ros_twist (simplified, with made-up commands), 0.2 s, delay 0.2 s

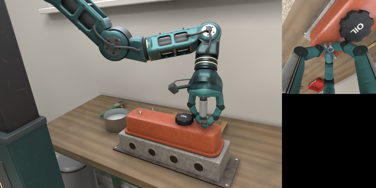R 202 -454 161, 1 0 -100, 99 15 1, 11, tips 0 -11 152, 15 9 152, -11 6 152. Base. Camera -377 -603 498, 79 49 -37, 49 -87 -10

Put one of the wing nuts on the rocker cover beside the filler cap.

twist: {linear: {x: -0.001, y: 0.000, z: 0.002}, angular: {x: 0.01, y: 0.00, z: -0.04}}
gripper: {position: 0.000}
thumb: {thumb_x: 0.000, thumb_y: 0.000, thumb_z: 0.000}
index: {index_x: 0.000, index_y: 0.000, index_z: 0.000}
middle: {middle_x: -0.001, middle_y: 0.000, middle_z: 0.005}
cmd_vel: {linear: {x: 0.000, y: 0.000}, angular: {z: 0.00}}
